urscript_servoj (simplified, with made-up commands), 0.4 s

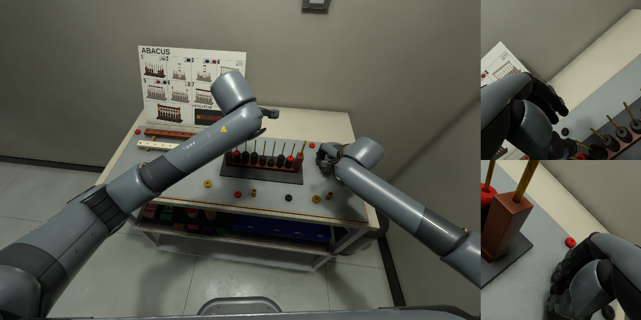R joints 8 55 -31 106 26 -52 42, 565 -306 29, 1 0 -100, 100 2 1, 17, tips 16 28 124, 25 61 125, 6 62 125, -13 40 66. L joints 45 20 -47 102 20 -87 50, 590 -36 191, 1 0 -100, -97 23 -1, 33, tips 17 -22 124, 26 -72 125, 6 -70 125, -13 -40 64. Torso joints 687. Camera 124 -1 635, 62 -2 -79, -3 -100 0
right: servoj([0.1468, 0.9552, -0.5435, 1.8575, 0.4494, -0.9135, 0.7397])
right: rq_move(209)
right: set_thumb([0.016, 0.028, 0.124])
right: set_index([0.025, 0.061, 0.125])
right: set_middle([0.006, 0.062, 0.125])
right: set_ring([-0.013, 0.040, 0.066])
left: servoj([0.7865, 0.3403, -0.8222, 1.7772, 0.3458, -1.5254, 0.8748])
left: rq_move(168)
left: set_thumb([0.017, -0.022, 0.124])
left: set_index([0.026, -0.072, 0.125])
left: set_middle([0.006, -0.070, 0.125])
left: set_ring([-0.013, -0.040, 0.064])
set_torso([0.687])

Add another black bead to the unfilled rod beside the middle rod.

right: servoj([0.1459, 0.9518, -0.5472, 1.8506, 0.4478, -0.9091, 0.7386])
right: rq_move(250)
right: set_thumb([0.017, 0.036, 0.123])
right: set_index([0.025, 0.055, 0.125])
right: set_middle([0.006, 0.062, 0.124])
right: set_ring([-0.013, 0.040, 0.063])
left: servoj([0.7787, 0.4534, -0.7113, 1.7088, 0.5168, -1.3831, 0.6259])
left: rq_move(162)
left: set_thumb([0.017, -0.020, 0.123])
left: set_index([0.026, -0.073, 0.125])
left: set_middle([0.006, -0.072, 0.125])
left: set_ring([-0.013, -0.040, 0.066])
